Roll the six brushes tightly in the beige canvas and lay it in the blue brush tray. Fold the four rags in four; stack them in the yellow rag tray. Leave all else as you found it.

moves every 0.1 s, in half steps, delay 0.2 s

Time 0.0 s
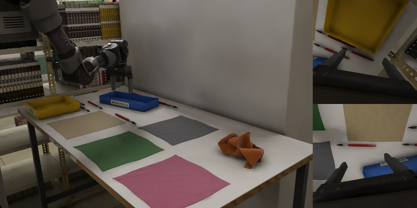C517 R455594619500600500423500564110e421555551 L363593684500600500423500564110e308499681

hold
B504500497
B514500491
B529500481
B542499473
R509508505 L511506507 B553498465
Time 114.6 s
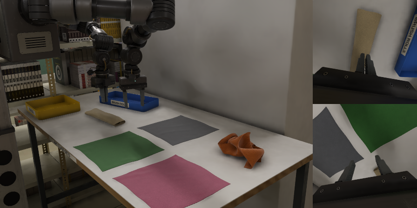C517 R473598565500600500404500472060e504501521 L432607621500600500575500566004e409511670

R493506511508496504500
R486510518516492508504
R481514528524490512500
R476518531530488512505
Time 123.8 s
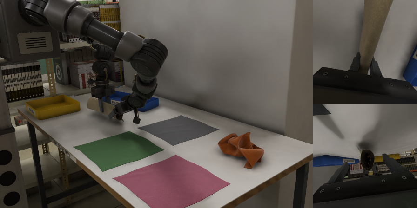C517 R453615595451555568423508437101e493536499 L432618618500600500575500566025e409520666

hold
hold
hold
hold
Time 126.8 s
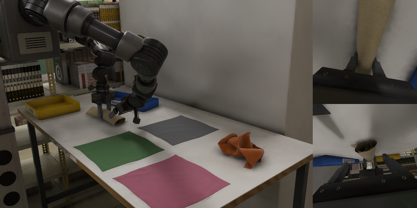C517 R453615595451555567423508437101e493536499 L432626618500600500575500566037e408525664

hold
L500500500500500500503
hold
L500500500500500500505
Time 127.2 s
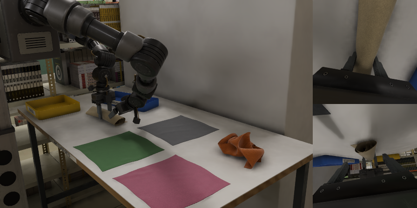C517 R453615595451555568423508437101e493536499 L432627618500600500575500566045e407526664

hold
L500500500500500500504
hold
hold
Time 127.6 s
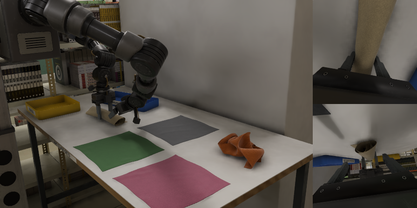C517 R453615595451555568423508437101e493536499 L432627618500600500575500566053e407526664

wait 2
L500500500500500500493
hold
L498500501500500500486
hold
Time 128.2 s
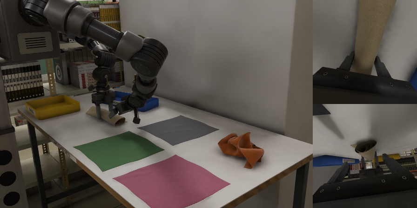C517 R453615595451555568423508437101e493536499 L432627618500600500575500566057e407526664

L500502500500500500490
L499500498500500500490
L499500498
hold
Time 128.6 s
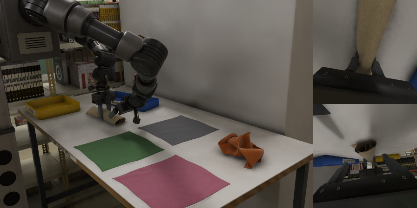C517 R453615595451555568423508437101e493536499 L432627618500600500575500566033e407526664

hold
L500500500500500500494
hold
hold
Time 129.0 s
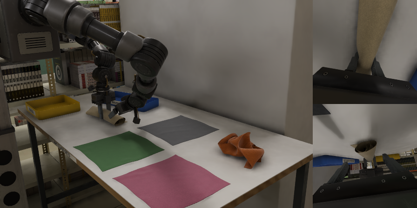C517 R453615595451555568423508437101e493536499 L432627618500600500575500566033e407526664

hold
L500500500500500500490
L500500500500500500490
L500502500500500500490
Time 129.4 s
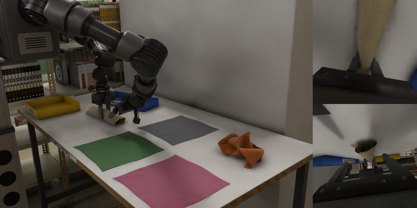C517 R453614595451555568423508437101e493536499 L431627617500600500575500566028e407526664

L500502500500500500490
L500502500500500500490
hold
hold
hold
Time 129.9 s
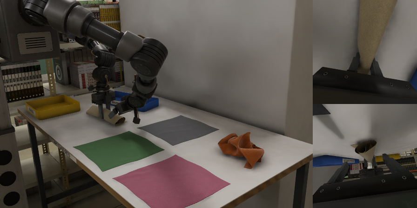C517 R453614595451555568423508437101e493536499 L432627617500600500575500566028e407526664

L500502500498500501510
L500500500497500502505
L500502500497500502500
L501504502
L498506501
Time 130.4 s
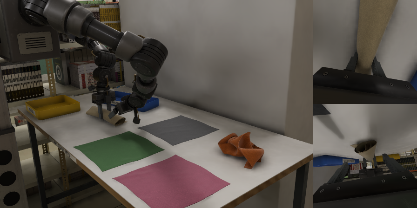C517 R453615595451555567423508437101e493536499 L432627617499600499575502566033e407526664

L498504501500500500506
L501504502
R500500500 L504504505500500500512
L505504506
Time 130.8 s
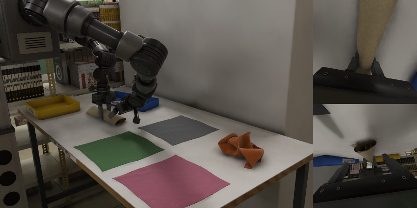C517 R453614595451555568423508437101e493536499 L432627617499600498575502566034e407526664

L506504508498500501506
L505504506
L505504506501500502506e505494496
L505504506501500502500
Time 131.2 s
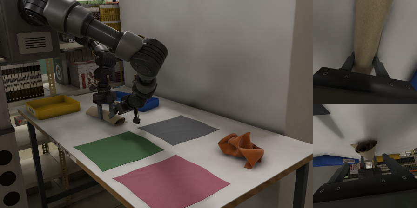C517 R453614595451555568423508437101e493536499 L433627618499600498575502566050e407526664

L506504508500500500506
L506504508498500501500
L505504506498500501506
L505504506
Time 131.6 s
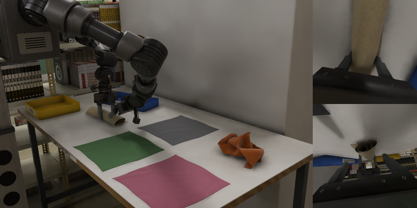C517 R453614595451555568423508437101e493536499 L434627619499600499575502566062e408525664

L506504505498500501507
L506504505
L505504506498500501506
L505504506
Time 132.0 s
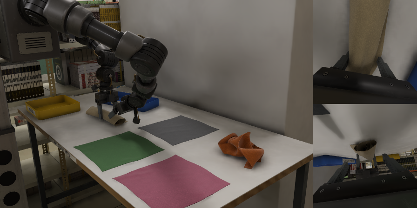C517 R453614595451555568423508437101e493536499 L435627620499600498575502566074e408525664

L505506506500500500506
L504506505
L504504505500500503506
L505504506
